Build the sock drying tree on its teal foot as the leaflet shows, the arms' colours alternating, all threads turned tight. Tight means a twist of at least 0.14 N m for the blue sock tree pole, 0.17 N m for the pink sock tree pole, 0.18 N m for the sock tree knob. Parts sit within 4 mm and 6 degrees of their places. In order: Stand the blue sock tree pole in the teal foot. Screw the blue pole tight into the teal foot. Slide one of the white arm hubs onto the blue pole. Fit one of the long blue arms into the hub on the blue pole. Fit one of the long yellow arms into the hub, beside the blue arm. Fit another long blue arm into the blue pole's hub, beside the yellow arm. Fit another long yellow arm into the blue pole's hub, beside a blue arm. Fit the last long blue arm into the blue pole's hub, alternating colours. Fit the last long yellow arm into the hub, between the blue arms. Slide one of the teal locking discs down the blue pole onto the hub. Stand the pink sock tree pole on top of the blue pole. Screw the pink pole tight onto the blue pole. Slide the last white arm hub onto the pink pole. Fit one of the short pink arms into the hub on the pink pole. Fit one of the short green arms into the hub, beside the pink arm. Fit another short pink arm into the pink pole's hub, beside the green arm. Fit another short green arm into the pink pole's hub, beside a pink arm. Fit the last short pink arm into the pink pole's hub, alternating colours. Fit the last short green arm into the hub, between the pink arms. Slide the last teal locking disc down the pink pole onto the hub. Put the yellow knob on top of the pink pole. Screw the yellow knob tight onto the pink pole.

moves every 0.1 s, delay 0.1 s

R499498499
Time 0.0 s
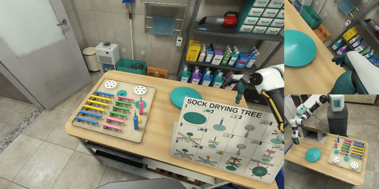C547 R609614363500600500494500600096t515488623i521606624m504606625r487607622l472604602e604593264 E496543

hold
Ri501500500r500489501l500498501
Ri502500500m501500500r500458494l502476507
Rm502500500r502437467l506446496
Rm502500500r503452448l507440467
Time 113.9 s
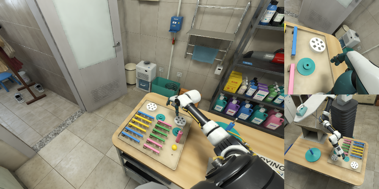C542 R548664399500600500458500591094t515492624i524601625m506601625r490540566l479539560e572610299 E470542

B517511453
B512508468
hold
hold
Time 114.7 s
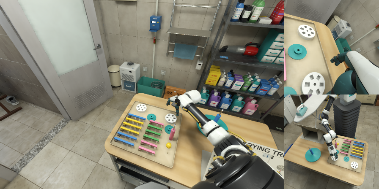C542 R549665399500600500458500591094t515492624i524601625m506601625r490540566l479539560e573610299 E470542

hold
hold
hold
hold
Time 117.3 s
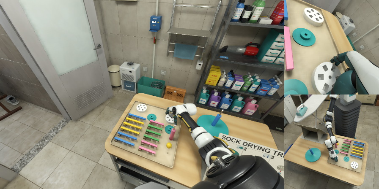C542 R550689398500600500459500591094t515493624i524601626m506601625r490540566l479539560e562617300 E470542

Rt500504500i500496500m500495500
Rt500504500i500496500m500495500
Rt500504500i500496500m500495500
Rt499504500i500496500m500495500
Ri500499500m500498500l500500499
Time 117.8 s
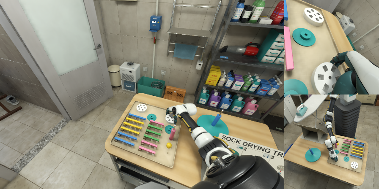C542 R550689398500600500459500591080t515498624i524593625m506593625r490540566l479539560e562617300 E470542

Rt500513501i500496501m500495500r500500498l500501498
Rt501522501i499492501m500491500r500500497l501500497
Rt502523501i499490501m500490500r500500497l501501497
Rt501522500i499489500m500488499r500500497
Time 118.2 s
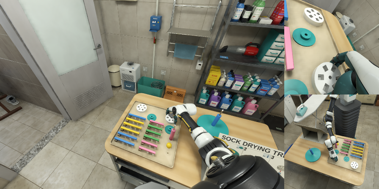C542 R550689398500600500459500591078t515501625i524593626m506593625r490540564l479539557e562617300 E470542

Ri499488500r500500497l501500498
Rr500500497l500500498
Rt501522500i499489501r500500497l500500498
hold
Rr500501497l500501498
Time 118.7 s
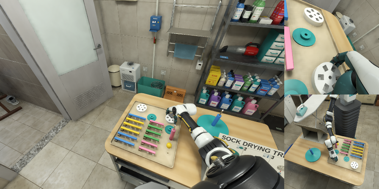C542 R550689398500600500459500591077t515501625i524593626m506593625r490540559l479540554e562617300 E470542

hold
hold
R499495499r500501499l500501499
R499489499
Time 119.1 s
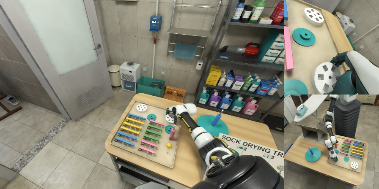C542 R550689398500600500459500591077t515501625i524593626m506593625r490541557l478541552e562617299 E470542

R500476499
R500460499r499501499l500500499
R500446499
R500439499
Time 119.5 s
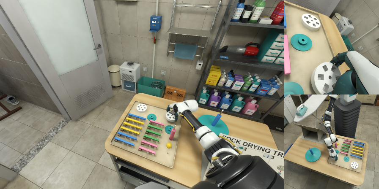C542 R550679398500600500459500591077t515501625i524593626m506593625r490542556l478542551e566615298 E470542

R501436501
R504436505
R510439512
R518443519500499500500
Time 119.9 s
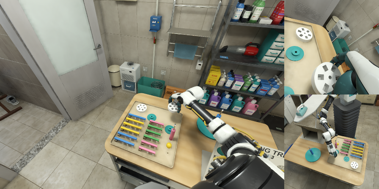C542 R552652400500600500459500591077t515501625i524593626m506593625r490542556l478541551e581602300 E470542

R524448526500498500500
R529454532500498500500
R528460532500498500500
R524468527
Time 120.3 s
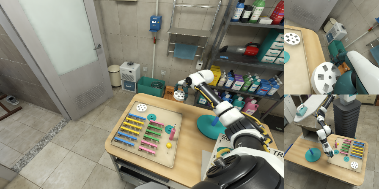C542 R561636410500600500457500590077t515501625i524593626m506593625r490542556l478541551e581595307 E470542

R516478517500499500500
R507488508
hold
R499498498
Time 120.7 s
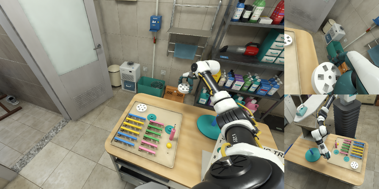C542 R567629416500600500456500590077t515501625i524593626m506593625r490542556l478541551e575591315 E470542

hold
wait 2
R500498498
hold
hold
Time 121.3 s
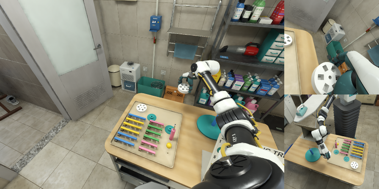C542 R567630416500600500456500590077t515501625i524593626m506593625r490542556l478541551e575591315 E470542

hold
B498498497
B494494489
B488488477
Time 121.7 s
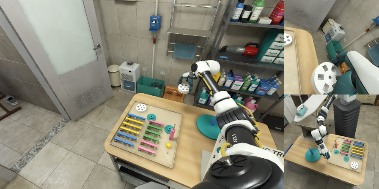C542 R567630416500600500456500590077t515501625i524593626m506593625r490542556l478541551e576591315 E470542

B482482466
B477478458
B474476454
R499497497 B474476454
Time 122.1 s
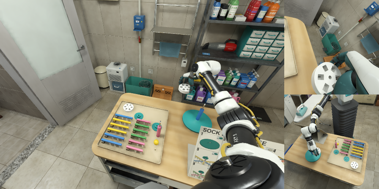C542 R568630416500600500456500590077t515501625i524593626m506593625r490542556l478541551e573590316 E470542

B477478458
B482482466
B488488477
B495495490
